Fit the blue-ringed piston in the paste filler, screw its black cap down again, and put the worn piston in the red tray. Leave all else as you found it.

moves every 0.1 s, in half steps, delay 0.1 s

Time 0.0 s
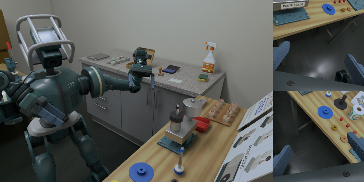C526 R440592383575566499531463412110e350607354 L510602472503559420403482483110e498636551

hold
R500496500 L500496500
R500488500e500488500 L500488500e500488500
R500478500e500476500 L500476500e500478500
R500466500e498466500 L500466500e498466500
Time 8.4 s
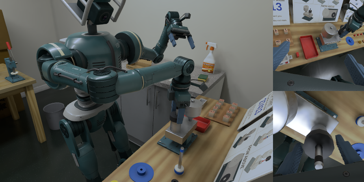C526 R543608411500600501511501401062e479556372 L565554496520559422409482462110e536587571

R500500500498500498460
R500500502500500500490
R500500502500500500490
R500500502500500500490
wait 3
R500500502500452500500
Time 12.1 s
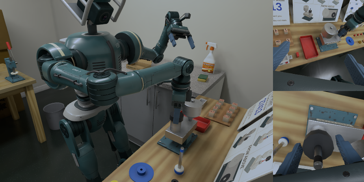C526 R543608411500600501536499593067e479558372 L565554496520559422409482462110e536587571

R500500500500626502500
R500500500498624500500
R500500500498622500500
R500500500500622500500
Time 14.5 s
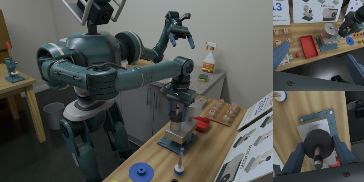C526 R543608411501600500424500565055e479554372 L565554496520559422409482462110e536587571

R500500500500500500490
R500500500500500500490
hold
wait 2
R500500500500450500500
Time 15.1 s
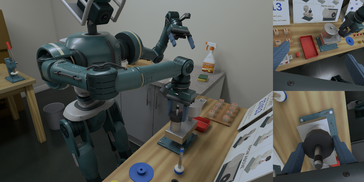C526 R543608411500600500424500565054e479554372 L565554496520559422409482462110e536587571

R500500500500400500500
R500500500502378500500
R500500500502376500500
R500500500500376500500
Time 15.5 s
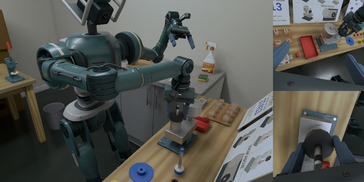C526 R543608411500600501401500513054e479554372 L564554496520559422409482462110e536587571

R500500500500376500500
R500500500500376500500
R500500500500376500500
R500500500500376500500
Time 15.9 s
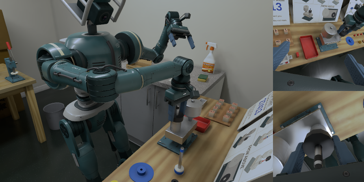C526 R543607411500600501435501424054e479555372 L564554496520559422409482462110e536587571

R502500500500376500500
R502500500500376500500
R502500500502374500500
R502500502502376500500
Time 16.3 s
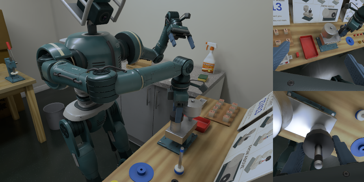C526 R543607411500600500520500402054e479556372 L564554496520559422409482462110e536587571

R502500502502376500500
R502500502502376500500
R502500502502376500500
R502500502502376500500
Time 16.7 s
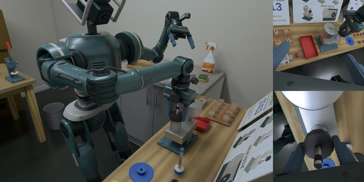C526 R543607411500600500589500454054e479557372 L564554496520559422409482462110e536587571

R500500502502376500500
R500500502502376502500
R500500502502374502500
R500500502502374502500
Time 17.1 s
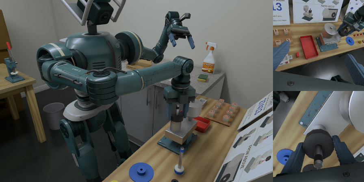C526 R543607411501600500595499530054e479557372 L565554496520559422409482462110e536587571

R500500502500376500500
R500500502500378500500
R500500502500378500500
R500500502500376500500
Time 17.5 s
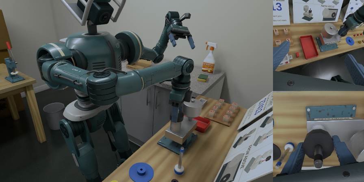C526 R543607411500600501525499597054e479557372 L565554496520559422409482462110e536587571

R498500502500386500513
R498500502500424500500
hold
R502500498500494500500
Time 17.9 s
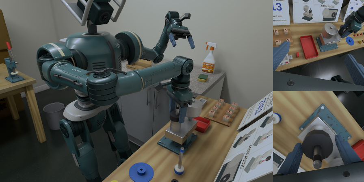C526 R543607411501600501462500592067e479558372 L564554496520559422409482462110e536587571

hold
hold
hold
R498500500500548500500
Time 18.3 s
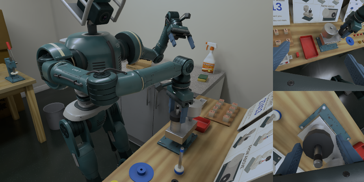C526 R543607411501600501459500591067e479558372 L565554496520559422409482462110e536587571

R498500500500596502500
R500500500500618502500
R502500500500620500500
R500500500500618500500
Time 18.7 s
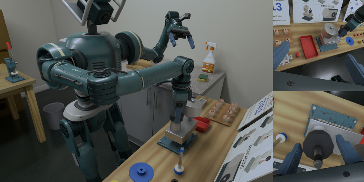C526 R543607411500600501524499597067e479558373 L565554496520559422409482462110e536587571

R500500500500618500500
R500500500498618500500
R500500500498618500500
R500500500500618500500
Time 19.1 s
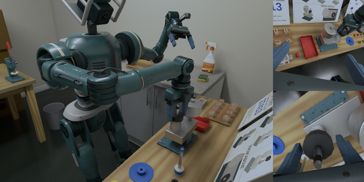C526 R543607411500600500593500536067e479557372 L565554496520559422409482462110e536587571

R500500500500620500500
R500500500500620500500
R500500500500620500500
R500500500500618500500
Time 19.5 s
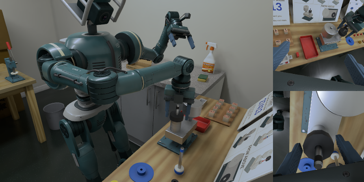C526 R543607411500600501588500453067e479557372 L565554496520559422409482462110e536587571

R500500500500618500500
R500500500500618500500
R500500500500620500500
R500500500498618500500
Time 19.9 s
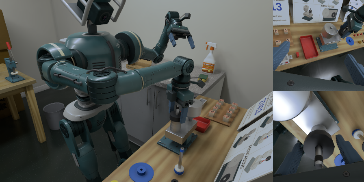C526 R543607411500600501532501405067e479557372 L565554496520559422409482462110e536587571

R500500500498620500500
R500500500500618500500
R500500500500618500500
R500500500500618500500
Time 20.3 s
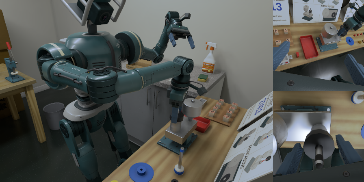C526 R543607411500600501449501414067e479556372 L565554496520559422409482462110e536587571

R500500500500620500500
R500500500500620500500
R500500500500620502500
R500500500500618502500
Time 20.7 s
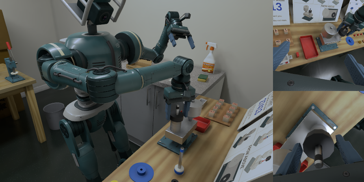C526 R543607411501600501402501482067e479556372 L565554496520559422409482462110e536587571

R500500500500610500460
R500500500500570500460
R498500500500528500460
R500500500500504500460
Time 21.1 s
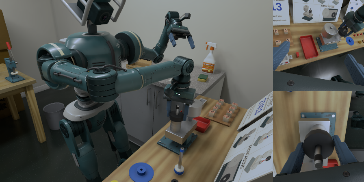C526 R543607411500600501411500545055e479555372 L565554496520559422409482462110e536587571

R500500500500500500490
R500500500500500500490
R500500500500500500490
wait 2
R500500500500452500500
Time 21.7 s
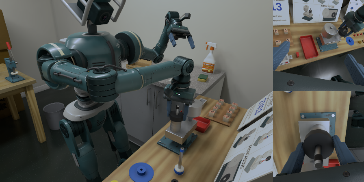C526 R543607411500600501411500545055e479555372 L565554496520559422409482462110e536587571

R500500500500404500500
R500500500500382500500
R500500500500380500500
R500500500500380500500
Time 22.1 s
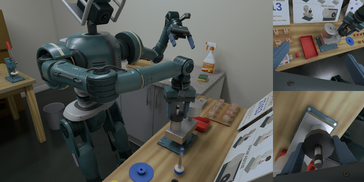C526 R543607411500600501404500471055e479556372 L564554496520559422409482462110e536587571

R500500500500380500500
R500500500500382500500
R500500500502382500500
R502500500502382500500
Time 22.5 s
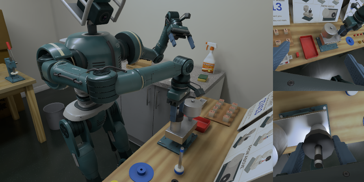C526 R543607411500600500451500413055e479556372 L564554496520559422409482462110e536587571

R502500500500382500500
R502500500502382500500
R502500502502382500500
R502500502502380500500
